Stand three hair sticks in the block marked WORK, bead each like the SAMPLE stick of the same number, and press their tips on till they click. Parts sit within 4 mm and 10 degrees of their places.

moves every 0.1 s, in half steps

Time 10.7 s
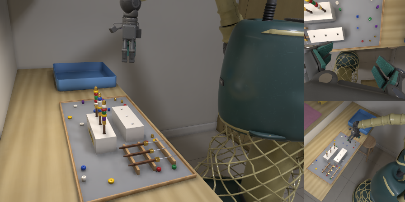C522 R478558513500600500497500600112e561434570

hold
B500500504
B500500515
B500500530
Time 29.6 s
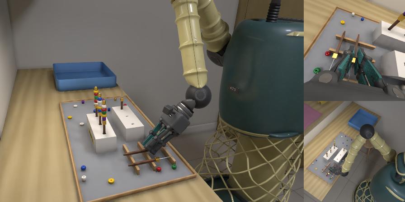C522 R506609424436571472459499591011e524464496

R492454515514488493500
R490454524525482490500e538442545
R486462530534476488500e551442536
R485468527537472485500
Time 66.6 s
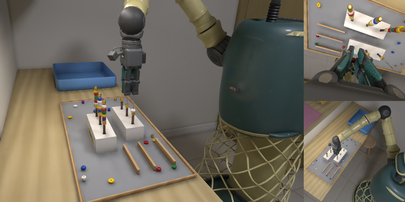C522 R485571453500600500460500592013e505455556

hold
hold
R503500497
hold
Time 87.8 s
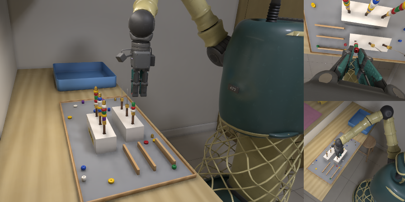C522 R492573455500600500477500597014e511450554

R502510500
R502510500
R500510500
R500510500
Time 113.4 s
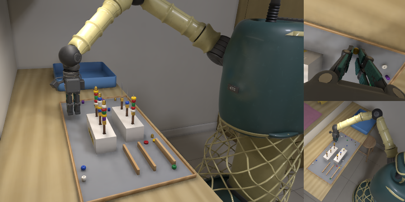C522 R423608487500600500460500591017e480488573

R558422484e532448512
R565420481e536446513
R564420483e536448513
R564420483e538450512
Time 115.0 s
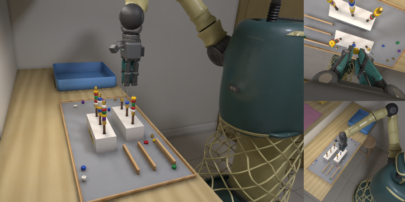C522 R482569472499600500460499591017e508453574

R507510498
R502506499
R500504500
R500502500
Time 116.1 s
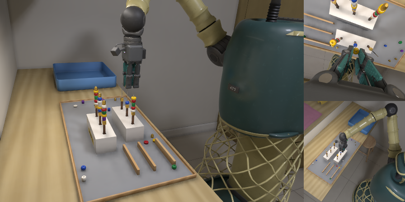C522 R484571471500600500460500591017e508454573

R500506500
R502506499
R502504499
R500506500
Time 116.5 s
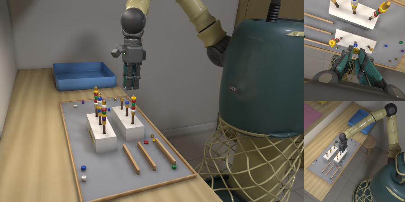C522 R484572471500600500460500591017e507454573

R500508500
R500508500
hold
hold
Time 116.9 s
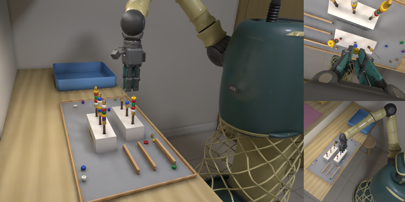C522 R484574471500600500460500591017e507455572

hold
R502504500
R502510500
R500518500
R500524500
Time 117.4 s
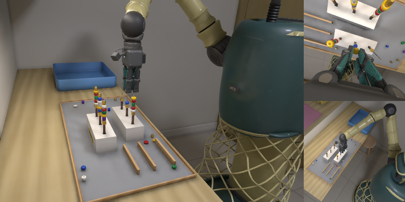C522 R484576471500600500460500591017e506455571

R500530500
R502534499
R502532499e486512488
R500526500
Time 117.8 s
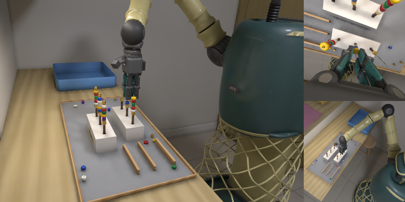C522 R484583471500600500459500591017e504457568

R500516500
R500508500500500500512
hold
hold
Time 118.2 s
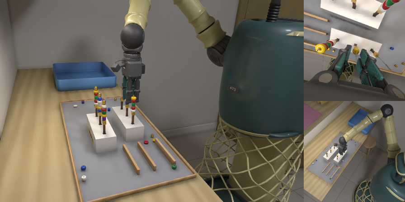C522 R484585471500600500459500591029e503458567

hold
hold
hold
R500492500
R500480500
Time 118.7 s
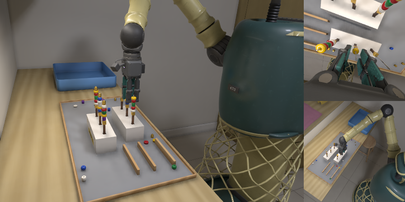C522 R484584471500600500459500591029e503457568

R502454500
R501430496e520484528
R498416483e517484521
R491420465e513488497
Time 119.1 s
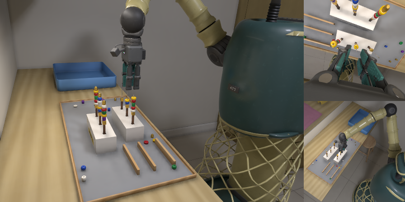C522 R483569469500600500460500591029e507454572

R481450431
R475484405
R469502395
R467504395e479526406
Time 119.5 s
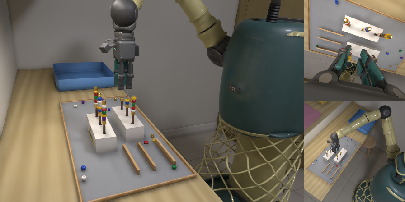C522 R478565450500600501460499591029e506455557

R471502396e478530408
R471504396e485532407
R472510392e487536406
R471520396
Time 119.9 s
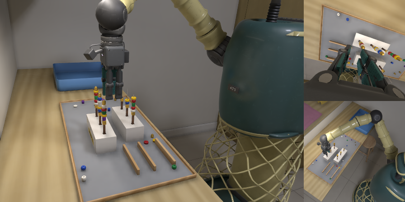C522 R471566427500600501460499591029e502462537

R474542409
R477566420
R479582431e480562425
R481588435e479566431
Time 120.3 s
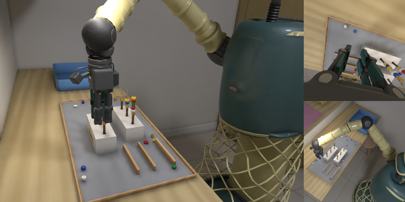C522 R466580410501600501460499591029e499474518

R483592438e482568431
R482590440e488570433
R484584442e491568438
R485576447e494564445
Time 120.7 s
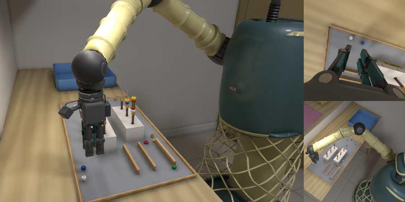C522 R463598397501600501460500591029e496489503

R488562458
R491548471
R494528484
R496514493
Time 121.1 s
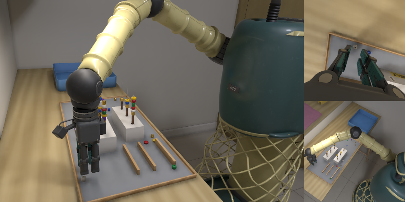C522 R461607392500600500460500592029e495498495

R500506498
R502504499
R500502498
hold
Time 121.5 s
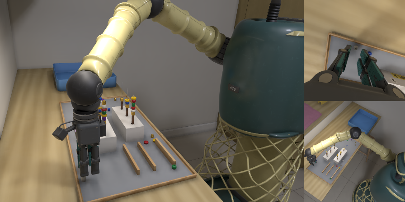C522 R461608391500600500460500591029e495499495

hold
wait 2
R500506500500500500495
R500512500
R500522500
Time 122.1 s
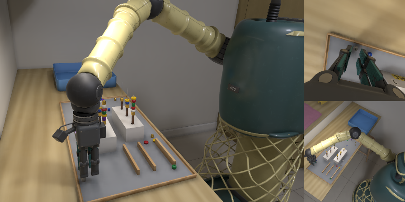C522 R461610391500600500460500591024e495500494

R500530500
R500530500
R500524500
R502514500
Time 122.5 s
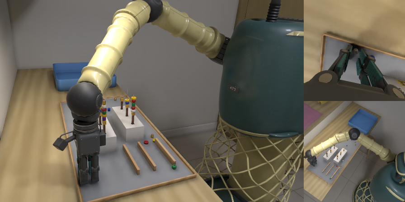C522 R461616391500600500460500591024e495503493

R502508500
hold
hold
R500498500500500500476
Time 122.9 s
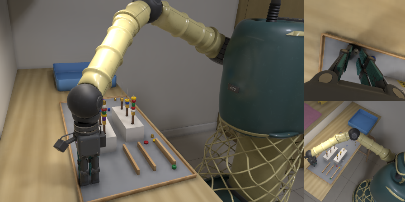C522 R461616391500600500460500591024e495503493

hold
hold
hold
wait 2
R500492500
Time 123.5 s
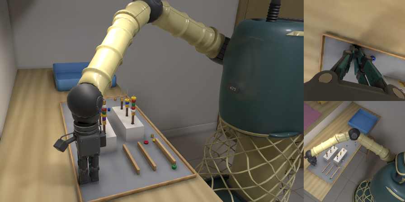C522 R461616391500600500460500591012e495503493

R500480502e498492510
R503456511e500472523
R508434525e504452534
R514418543e506432551
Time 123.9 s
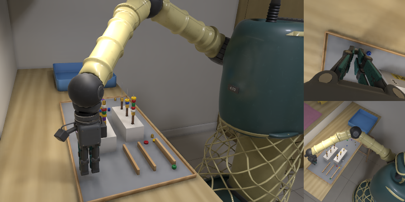C522 R462607394500600500460500591012e495497497

R519414556e504424563
R519412563e507424570
R519412565e511428571
R519412565e515432572
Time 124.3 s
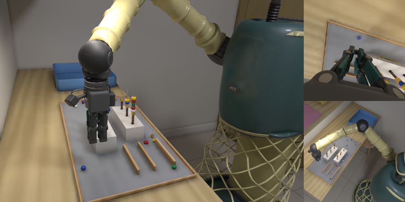C522 R465589407499600499460500591012e497480512

R519412565e517436572
R520416567e516440574
R520422573e516442581
R526444585e515448586
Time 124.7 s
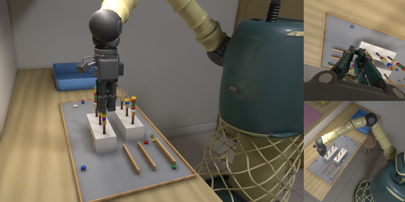C522 R470571421499600499459500591012e500467529

R529468596e513456592
R529488604e513464594
R530498607e513470594
R530504607e513474592
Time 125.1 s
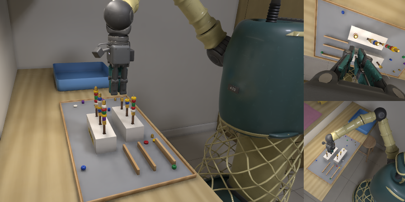C522 R476567443499600499459500591012e504458549

R531506603e514478590
R530506599e515482586
R526506591e515488580
R520508573
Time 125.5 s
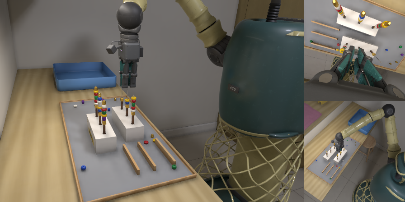C522 R482568462499600499459500591012e507454568

R514510551
R508512525
R504510509
R500508502
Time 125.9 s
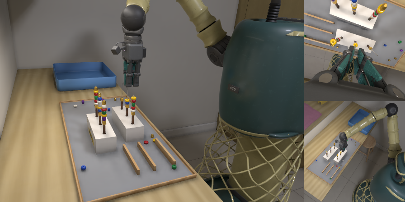C522 R484570472500600500459500591012e508453574

hold
R500502500
R500500498
hold
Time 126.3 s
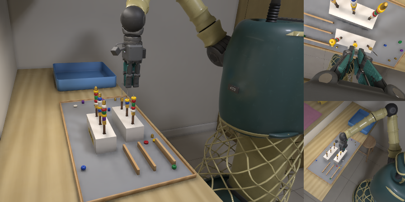C522 R484571472500600500459500591012e508453573

R500500498
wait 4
R502502500
R502504499
R500506498
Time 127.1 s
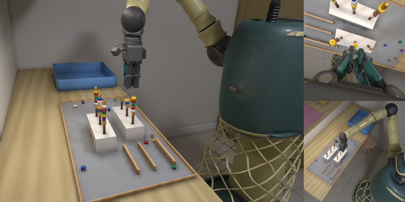C522 R484571471500600500459500591012e508453573

R500506500
R500506500
R500506500
R500508500
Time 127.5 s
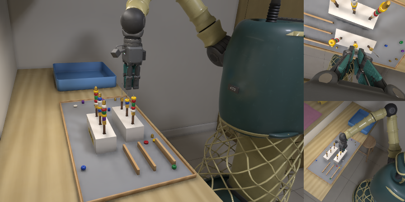C522 R484572471500600500459500591012e508454572

R500508500
hold
hold
hold
R502506499
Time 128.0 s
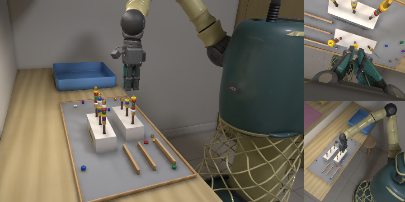C522 R484574471500600500459500591012e507454572

R502512499
R500522500e489510495
R500530500e485512494
R500532500
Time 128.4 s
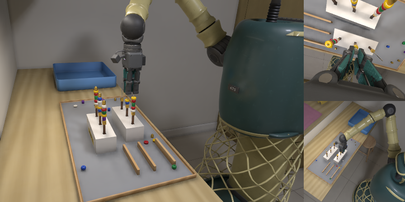C522 R484578471500600500460500591012e505456570

R502530500
R502520499
R500510500500500500517
R500504500
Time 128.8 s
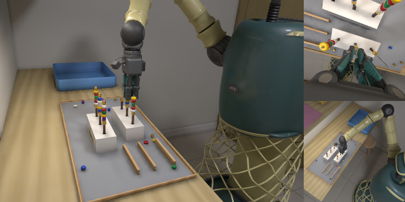C522 R484583471500600500459500591014e504457568

hold
hold
hold
hold
R500490500
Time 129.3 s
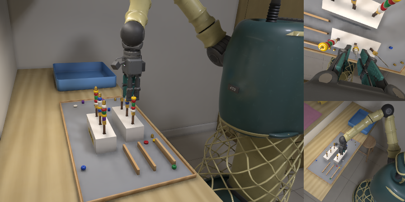C522 R484583471500600500459500591029e504457568

R500478500500500500508
R500452500e513490522
R497432503e518486534
R478426513e516490543
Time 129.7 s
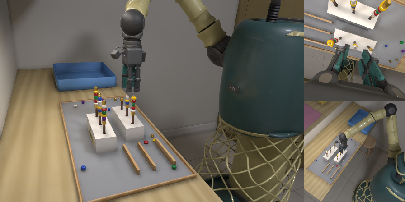C522 R483572472500600500459500591037e507455573

R454436527e506500549
R429474542e490516547
R417514551e476530539
R414542552e467538533
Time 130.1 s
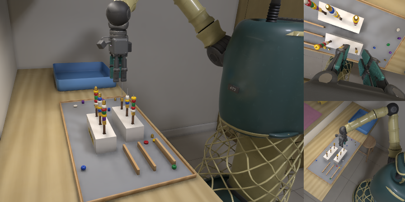C522 R468568481500600500459500591037e505458583

R415552550e466540526
R419556549e467540523
R419558551e467542523
R419558551e468542521
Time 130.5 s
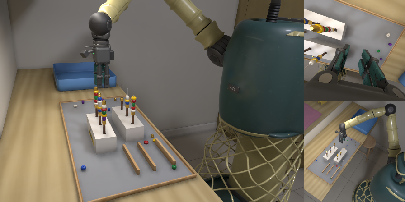C522 R450580492501600500460500591037e498467588

R421560552e468542519
R420558548e469544515
R420558548e470546513
R420558548e470546511
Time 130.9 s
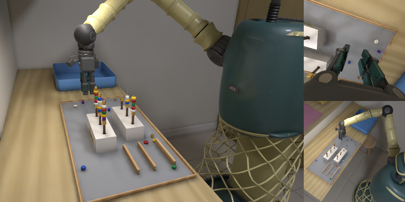C522 R435591502501600500460500591037e491477592

R422558548e470546511
R426554545e473546508
R431550542e476542506
R446540534e481534503
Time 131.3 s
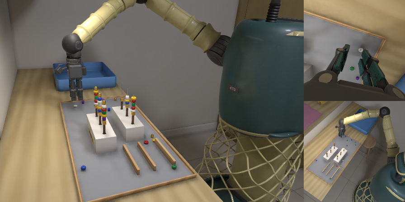C522 R417604513501600500460500591037e484487594

R459528523
R476518512
R488508505
hold
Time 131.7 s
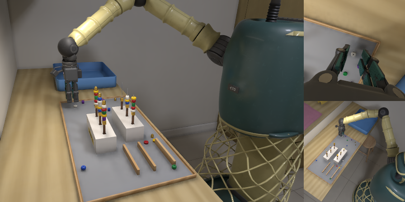C522 R412607515500600500460500591037e482491594

hold
hold
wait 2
R500504500500500500492
R500512500
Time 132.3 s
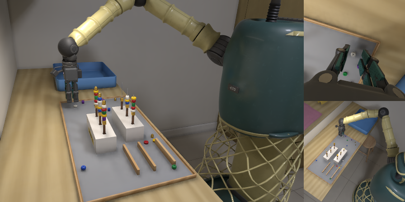C522 R412607515500600500460500591032e482491594

R500524500
R499532498
R499530498
R500524500
